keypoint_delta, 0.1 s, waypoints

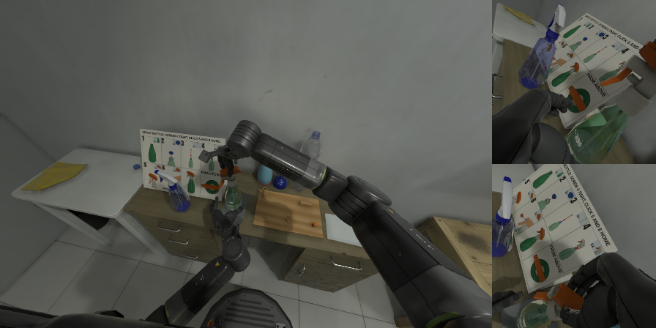R -69 437 413, 1 100 -2, -51 2 86, 19, tips 15 28 124, 22 62 126, 4 61 125, -12 58 122, -28 58 109. L -69 587 368, 29 37 88, 95 0 -31, 96, tips 15 12 123, 21 -106 124, 4 -106 126, -13 -107 122, -28 -104 102. Base. Head 7 44. Camera 688, 0 70 72, 100 0 0

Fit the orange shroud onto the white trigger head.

R499511497495500515510499490t499513496i499493498m500498500r500496499l500500500 L499499501501502499501503500t501499501i500500500m500499500r500501500l500500501 B500499500 E499499
